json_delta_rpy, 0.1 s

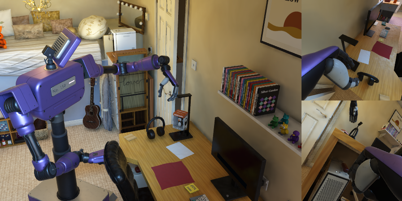R 356 243 569, 47 43 -77, 68 38 63, 0, tips 37 77 140, 31 82 217, 11 76 130, -17 70 116, -39 68 104. L 657 683 1095, -22 -50 -84, -95 -10 31, 62, tips 26 -38 218, 37 -126 220, 7 -126 219, -22 -127 213, -48 -131 191. Camera 1604 -1520 2245, -40 80 -44, 90 44 0

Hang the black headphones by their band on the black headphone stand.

{"left": {"position": {"x": 2.5, "y": -0.9, "z": -17.9}, "rotation": {"roll": 1.4, "pitch": 0.4, "yaw": -3.9}}}
